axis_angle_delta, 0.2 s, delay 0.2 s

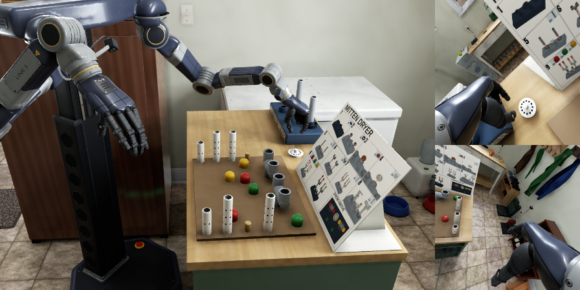R 465 -362 370, 0 0 -100, 100 0 0, 96, tips 15 -12 123, 21 106 124, 4 106 125, -13 107 122, -28 104 102. L 591 406 101, -1 0 -100, -90 -44 0, 14, tips 15 -26 124, 15 -67 126, 6 -44 74, -10 -41 66, -21 -39 59. Base. Camera 1016 -884 756, -45 75 -48, 86 52 1

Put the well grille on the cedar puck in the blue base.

right position: 0.0 0.0 0.0; rotation: 0.99 -0.12 0.04 0.1
left position: 1.0 -1.0 -2.6; rotation: -0.37 -0.91 0.17 0.4; thumb: 0.0 0.0 0.0; index: 0.0 0.0 0.0; middle: 0.0 0.0 0.0; ring: 0.0 0.0 0.0; little: 0.0 0.0 0.0
base: 0.0 0.0 0.0
